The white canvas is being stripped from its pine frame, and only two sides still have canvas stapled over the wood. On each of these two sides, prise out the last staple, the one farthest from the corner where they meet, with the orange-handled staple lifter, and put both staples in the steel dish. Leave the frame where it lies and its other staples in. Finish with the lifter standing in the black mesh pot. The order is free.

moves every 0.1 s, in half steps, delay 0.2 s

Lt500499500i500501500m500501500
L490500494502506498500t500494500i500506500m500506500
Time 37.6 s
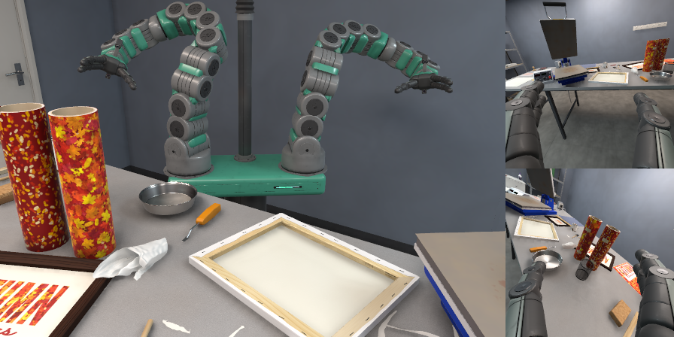C521 R391543540520518404414457474126t500425646i512574647m488574647e430505631 L631553558462507408409516539126t500575645i512426647m488426647e607522649

L476502485508514496500t500488500i500512500m500512500
L455506470514526492500t500488500i500512500m500512500
L433508456520540487500t500490500i500511500m500511500
L416508445525550483500t500493500i500511500m500511500
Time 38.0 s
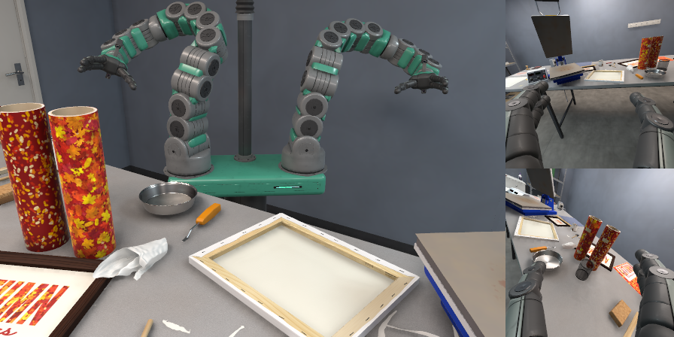C521 R391543540519518404414456474126t500425646i512574647m488574647e430505631 L627554556455512411413516546115t500567646i512435647m488435647e608520647

L408512439527554479500t500495500i500511500m500511500
L404512437527556475500t500495500i500511500m500511500e497422358
L402510437523556471500t500494500i500511500m500511500e479424349
L400510437519556471500t500493500i500511500m500511500e463434351
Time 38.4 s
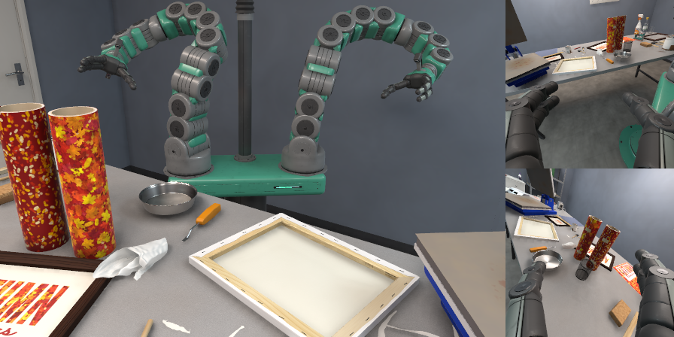C521 R391543540519518404414456475126t500425646i512574647m488574647e430505631 L608556545430534437438515577093t500558646i512448647m488448647e612507626

L400512437515556468500t500492500i500511500m500511500e447444354
L400512435511556466500t500491500i500512500m500512500e429450358
L398512437507556466500t500491500i500512500m500512500e413456363
L396512438503556466500t500491500i500512500m500512500
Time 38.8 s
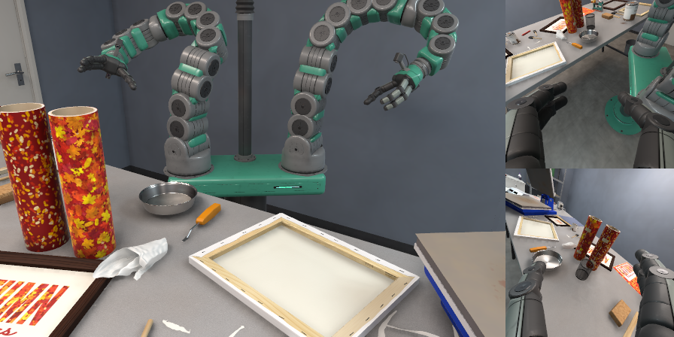C521 R391543540519518404414456475126t500425646i512574647m488574647e431505631 L586559532423559476479513597072t500550646i512460647m488460647e604492593

L396512436499556466500t500491500i500506500m500506500
L396512438495554466500t500490500i500505500m500505500
L396512438493554466500t500488500
L396514438487554466500t500497499i500504499m500504499
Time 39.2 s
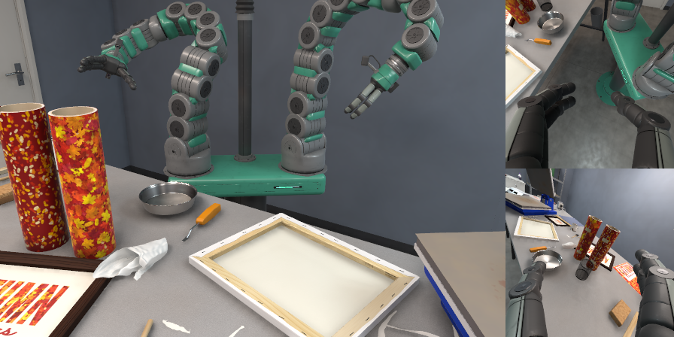C521 R391543540519518404414456475126t500425646i512574647m488574647e431505631 L564563519438578508525510596050t500539646i512472647m488472647e582484566

L396518440483556467500t500488497i500510497m500510497e358500447
L396524444479556471500t500496500i500501500m500501500e361508463
L398530447477554473500t500491498i500504499m500504499
L398532447473554477500t500500501i500495501m500495501
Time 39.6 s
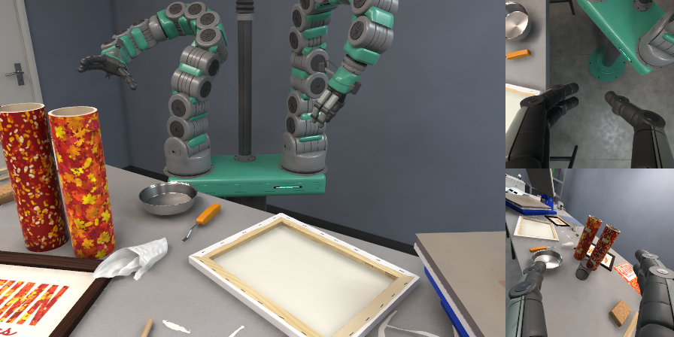C521 R391543540519518404414456475126t500425646i512574647m488574647e431505631 L542566506466592521564507576033t500528645i512478645m488478645e552482550

L400532449471556479500
L398532449469556483500i500496501m500496501
L400532449466554487500
L402532449462554491500t500501500
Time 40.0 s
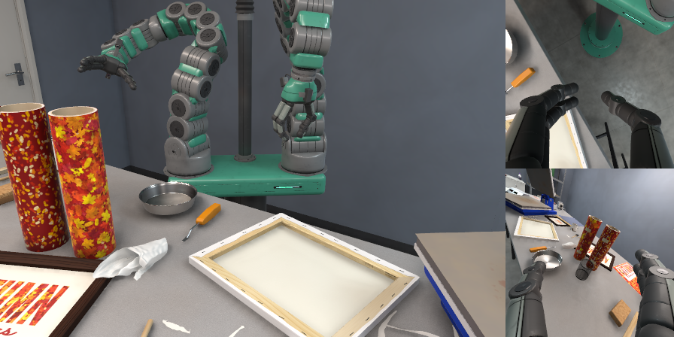C521 R391543540519518404414456475126t500425646i512574647m488574647e431505631 L520574495491599511591504541034t500526645i512475646m488475646e526485547

L402532451462556495500e433524532
L404534451462556499500
L406534449462554501500
L406534449466550505500
